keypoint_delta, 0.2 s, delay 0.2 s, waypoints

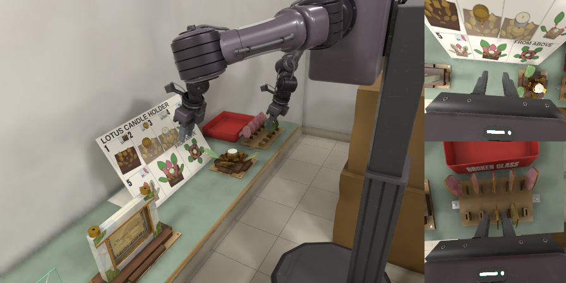R 203 641 1272, -28 94 19, 54 0 84, 24. L -131 491 946, -29 94 19, 55 0 84, 30. Base. Camera 713, -4 48 87, 100 9 0

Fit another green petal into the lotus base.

R500500500514500520488500480 L500500500500500499500500499 B500499500
